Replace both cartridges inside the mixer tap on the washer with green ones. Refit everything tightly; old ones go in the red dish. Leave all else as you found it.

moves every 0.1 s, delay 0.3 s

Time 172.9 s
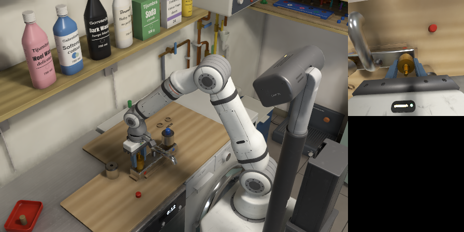C538 R467768522499600500436499423041e533648495

hold
R501500500500512500500
R500500500500534500500
R500500500500552500500
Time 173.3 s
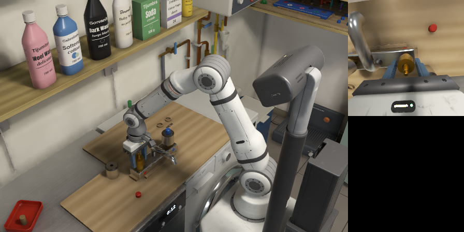C538 R467768522500600500436500423050e532648495

R500500500500558499500
R500500500500559499500
R500499500501559500500
R500499500501559500500
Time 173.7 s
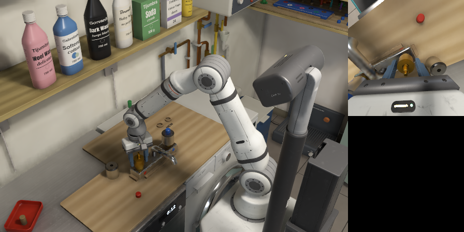C538 R467768522500600500407499464050e532648495

R501500499501559500500
R500500500500559500500
R500500500500559500500
R500499500500559500500
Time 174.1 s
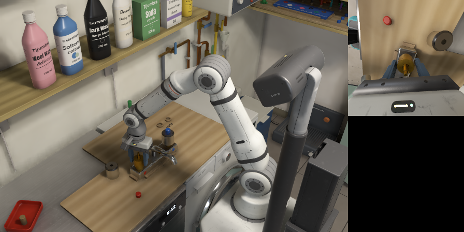C538 R467768522500600500410500544050e532648495

R500500500500559500500
R500500500501559500500
R500500500501559499500
R500500500500559499500
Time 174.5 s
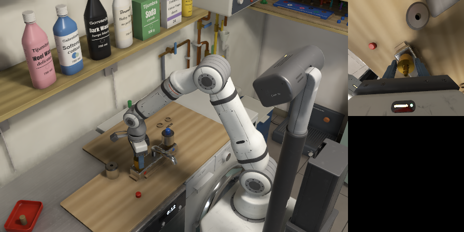C538 R467768522500600500471500596050e532648495

R500500500500559500500
R501500500500559500500
R501499499501558500500
R500500500501559500500
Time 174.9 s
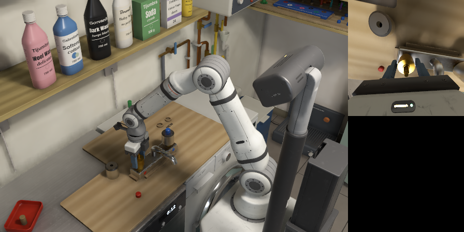C538 R467768522501600500551500586050e532649495

R500500500501559500500
R500500500500559500500
R500499500500559500500
R500500500500547500500
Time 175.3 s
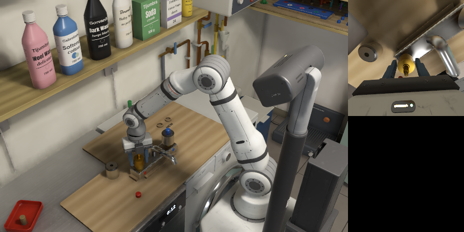C538 R467768522500600500598500522050e532648495

R500500500501525500500
hold
hold
R500500500500499500460
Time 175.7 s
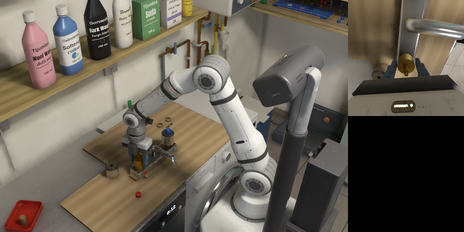C538 R467768522500600500588499452050e532649496

R500500500500499500460
R500500500500500500460
hold
R500499500500500500460
R500499500500500500490
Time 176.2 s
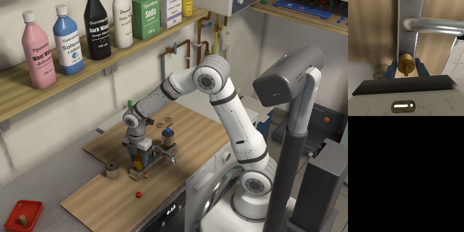C538 R467768522500600500587500451045e532649495

R500499500499488500490
R500499500499466500490
R500499500499448500500
R500499500499442500500
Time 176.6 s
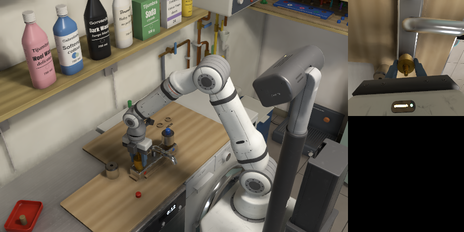C538 R467768522500600500587500451041e532648495

R500499500499441500500
R500499500499441500500
R500499500499441500500
R500499500499441499500
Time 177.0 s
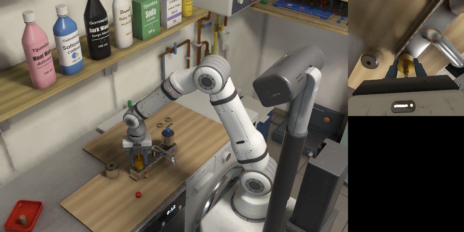C538 R467768522500600501598500519041e532648495

R500499500499441499500
R500499500499441499500
R500499500499441499500
R499499500499441499500
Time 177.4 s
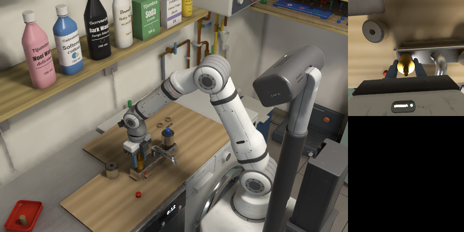C538 R467768522500600501553500585041e532648495

R499499500499441499500
R499499500499441500500
R500499500499441500500
R500499499499441499500
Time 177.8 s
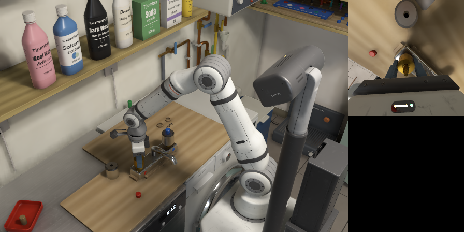C538 R467768522500600501474499596041e532648495

R500499499499441499500
R500499499499441499500
R500499499499441499500
R500499499499441499500
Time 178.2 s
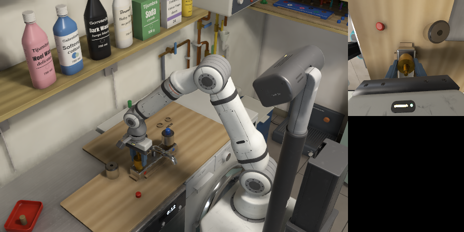C538 R467768523499600501411499546041e533648495

R500499499499441499500
R500499499499441499500
R500499499499453499500
R500499499500475499500
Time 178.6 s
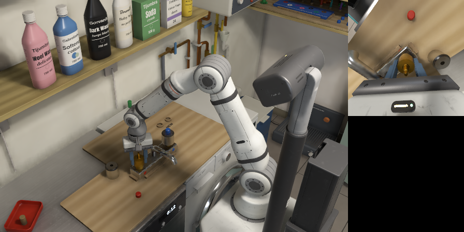C538 R467768523499600500406499466041e533648495

hold
hold
R500500500500500500500
hold
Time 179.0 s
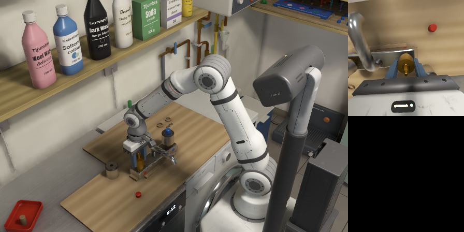C538 R467768522499600500436499423041e533648495

hold
hold
R500500500500500500510
R500500500500500500509
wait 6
R500499500500502500500
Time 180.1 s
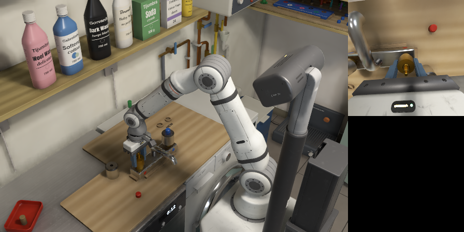C538 R467768523499600500436499423043e533648495

R500499500500519499500
R501499500500541499500
R501500499500555499500
R500500499500558500500
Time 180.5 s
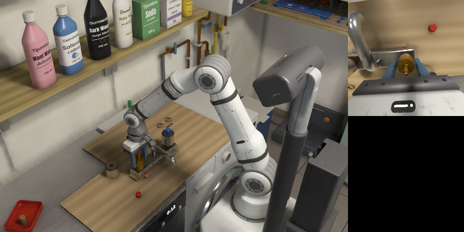C538 R467768523499600500434499425050e533648495

R500500500500559500500
R500500500501559500500
R500500500501559499500
R500500500500559500500
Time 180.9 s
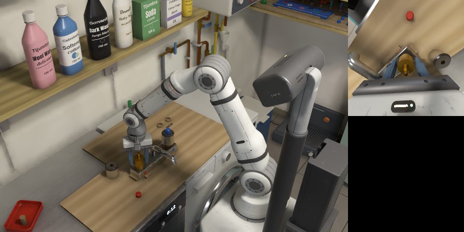C538 R467768522500600500401500489050e532648495

R500500500500559500500
R501499500500559500500
R500499500501559500500
R500500500501559500500
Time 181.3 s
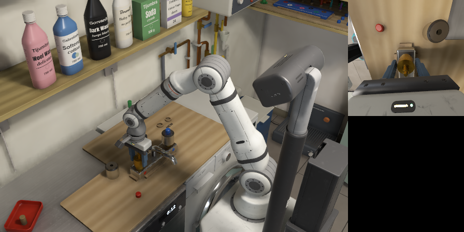C538 R467768522500600500425500566050e532648495

R500500500500559500500
R500500500500559500500
R500500500500559500500
R500500500500558500500
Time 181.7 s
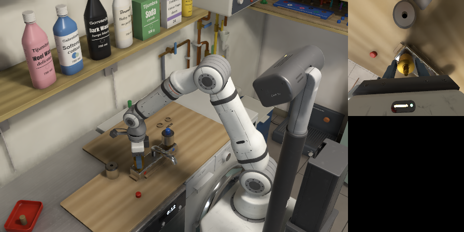C538 R467768522500600501497499600050e533648495

R500500500500559500500
R500500500500559500500
R500500500501559500500
R500499500501559500500
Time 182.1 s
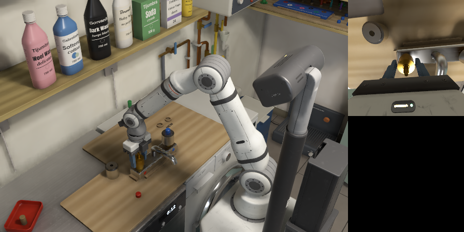C538 R467768522500600500571500570050e532648495

R500499500500559500500
R500500500500557500500
R500500500500540500500
R500500500500519500500
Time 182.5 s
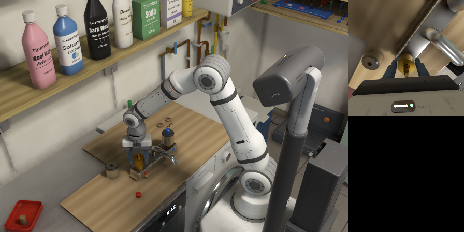C538 R467768522500600500600500495050e532648495

hold
R501500500500500500460
R500500500500499500460
R500499500500499500460
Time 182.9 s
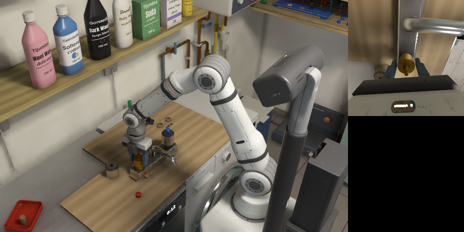C538 R467768522500600500587500450050e532648495

R500500500500500500500
R500500500500500500460
R500500500500500500490
R500500500500499500490
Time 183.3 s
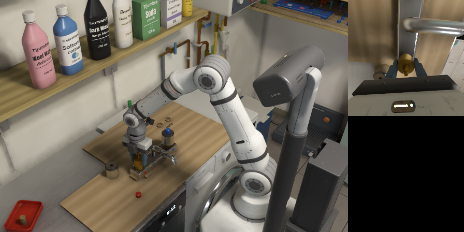C538 R467768522500600500587500451042e532648495

R500500500500482500490
R500500500500459500500
R500500500500445500500
R500500500499442500500
R500500500499441500500
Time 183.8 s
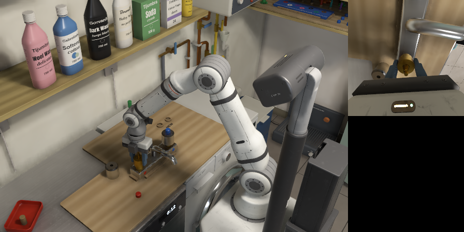C538 R467768522500600500594500465041e532648495

R500500500499441500500
R500500500499441500500
R500500500499441500500
R500500500499441500500
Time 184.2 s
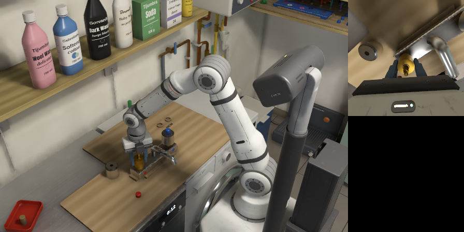C538 R467768522500600500590500545041e532648495

R500500500499441500500
R500500500499441500500
R500500500499441500500
R500500500499441500500
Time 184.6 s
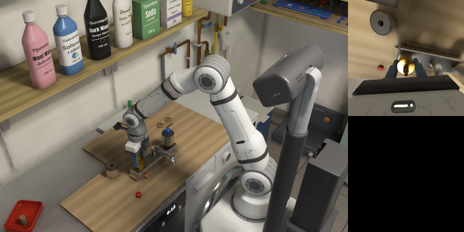C538 R467768522500600501528499596041e532648495

R500499500499441500500
R500499500499441500500
R500499500499441500500
R500499500499441499500
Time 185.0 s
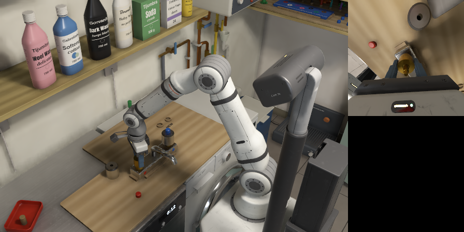C538 R467768522500600501449499586041e533648495

R500499500499441499500
R500500500499441499500
R500500500499441499500
R500500500499441499500
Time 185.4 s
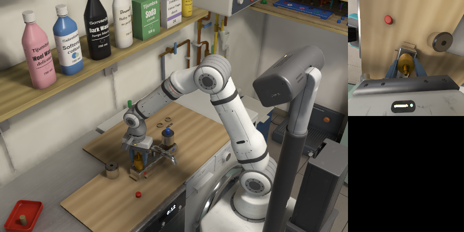C538 R467768522499600501402499521041e533648495

R500499500500442499500
R500498500500459500500
R500496500500481500500
hold
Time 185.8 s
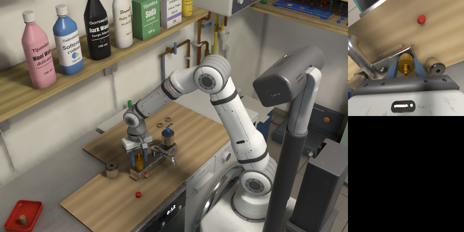C538 R467767523500600500418500443041e533648495

hold
hold
R500494500
R500488500
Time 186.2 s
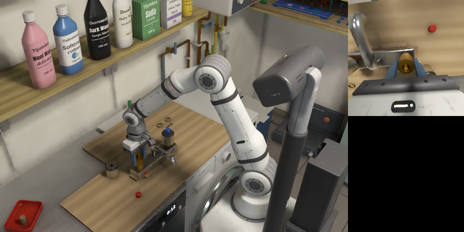C538 R467767523500600500436500423041e533648495

R500478499
R500471500
R500466500
R501466500500504500500
R503473496500523500500
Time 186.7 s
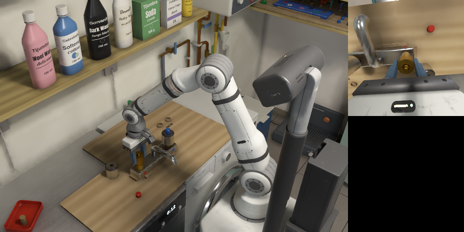C538 R467762522500600500436500423041e535647494

R507482492500544500500
R513494485500556500500
R517501480500558500500
R519509477501559500500
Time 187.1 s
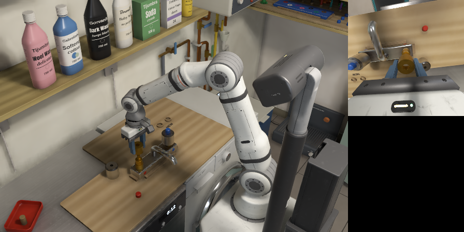C538 R468749522500600500427500431041e542644491

R518515478501559499500
R516520481500559499500
R514523484500559500500
R512526487500559500500
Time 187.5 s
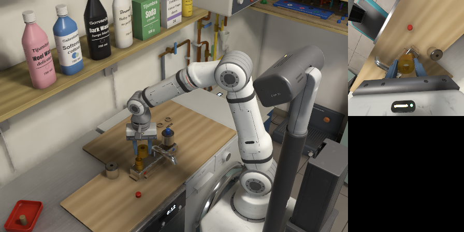C538 R474749515499600500400499504041e548641488

R510528489500559500500
R507530491500559500500
R506531493501559500500
R505530495501559500500
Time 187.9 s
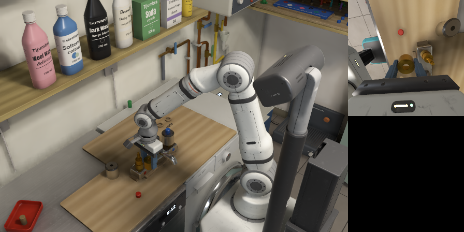C538 R480759508500600500435500576041e548641486

R503528497500559500500
R502523499500559500500
R500518500500555500500
R500513499501536500500
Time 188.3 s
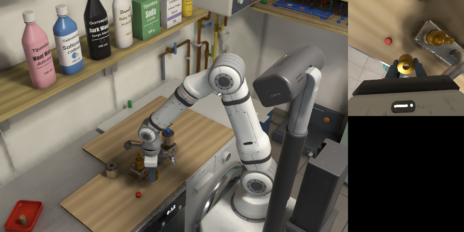C538 R482771505500600501512499599041e541643487

R501511499500515500500
R500507500
R500505501500500500513
R500502500
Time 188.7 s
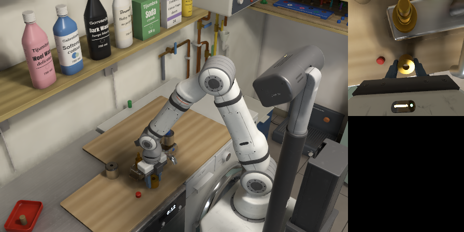C538 R483780505501600500573500568041e535646489

hold
hold
hold
hold
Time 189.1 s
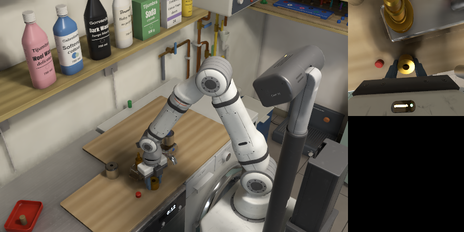C538 R483782505500600500575500566042e533647490

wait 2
R500494500
R500488500
R500481500
R500476501500500500489
